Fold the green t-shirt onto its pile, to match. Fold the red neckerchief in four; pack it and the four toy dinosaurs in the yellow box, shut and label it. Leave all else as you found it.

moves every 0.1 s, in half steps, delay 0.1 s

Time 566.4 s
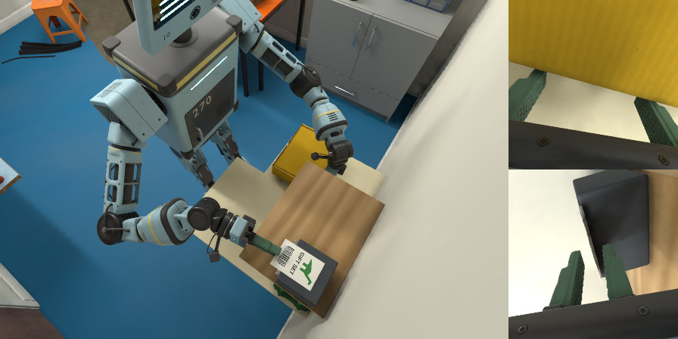C563 R510691284588513455488599506022e390713310 L570786385500600500550500586096e542715454

R512500494
R505500496
R501500498500500500503
R500500500
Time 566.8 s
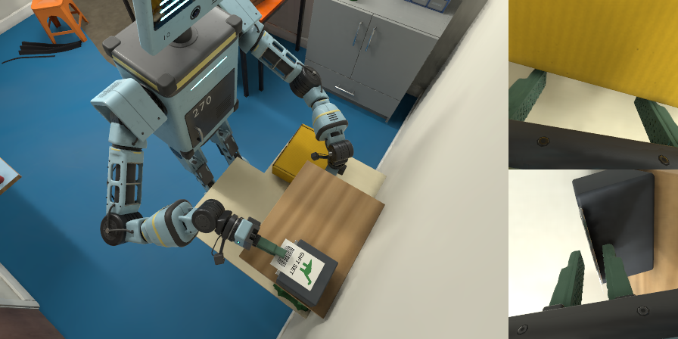C563 R512691284588513455488599506025e392713310 L570786385500600500550500586096e542715454

R500500500500500500475
hold
hold
hold
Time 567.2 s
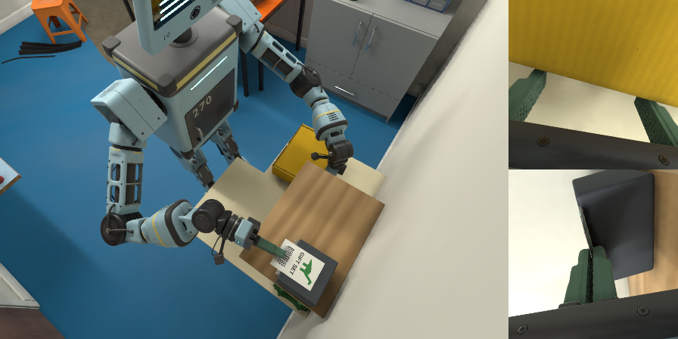C563 R512690284589513455489599506000e392713310 L571786385500600500550500586096e542715454

hold
hold
hold
R500502500502500507500
R500496500504500511500
